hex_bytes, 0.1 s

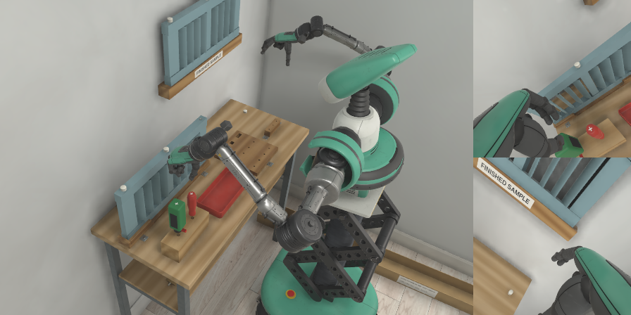R 221 973 1693, -21 98 4, -88 -21 42, 96, tips 16 -12 123, 24 105 124, 6 106 126, -9 40 66, -21 39 59. L -98 974 977, 1 100 0, 86 -1 -50, 24, tips 16 -27 124, 24 -66 126, 7 -66 125, -10 -40 66, -22 -39 60. Base. Camera 1291, 4 68 74, 100 -6 0

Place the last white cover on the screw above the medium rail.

8597698238A07D776E005800800800800800800800800800800800800800800800800800800800800800BE9800800800800800800800800800800800800800800800800800800
